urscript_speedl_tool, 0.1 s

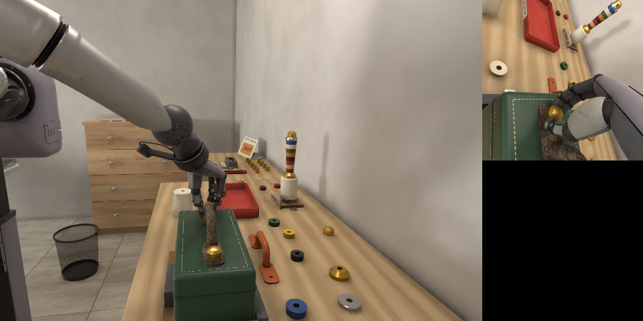R -67 227 581, 0 100 0, 59 0 81, 17, tips 13 24 104, 20 53 105, 5 53 105, -9 34 53. Base. Camera 1168, 0 21 98, 100 -2 0

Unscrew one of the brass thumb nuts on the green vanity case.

speedl(in_tool([-0.004, -0.011, -0.001, 0.00, -0.02, -1.85]), a=5)
rq_move(248)
set_thumb([0.000, 0.000, 0.000])
set_index([0.000, 0.000, 0.000])
set_middle([0.000, 0.000, 0.000])
set_ring([0.003, 0.000, -0.016])
set_base([0.000, 0.000, 0.00])
